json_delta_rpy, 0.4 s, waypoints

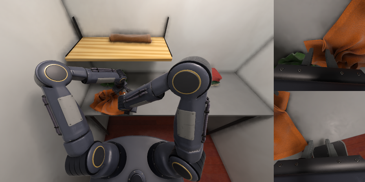R 350 49 855, 30 -6 -95, -20 -98 0, 34. L 506 143 856, 15 16 -98, -71 71 0, 34. Base. Head 0 52. Camera 48 1 1468, 61 0 -79, 0 -100 0

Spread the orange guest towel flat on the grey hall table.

{"right": {"position": {"x": 10.9, "y": 58.0, "z": -20.4}, "rotation": {"roll": 0.5, "pitch": 3.0, "yaw": 6.3}}, "left": {"position": {"x": 32.4, "y": -18.7, "z": -20.9}, "rotation": {"roll": -1.9, "pitch": 1.6, "yaw": 0.1}}, "head": {"pan": 0.2, "tilt": -0.1}}
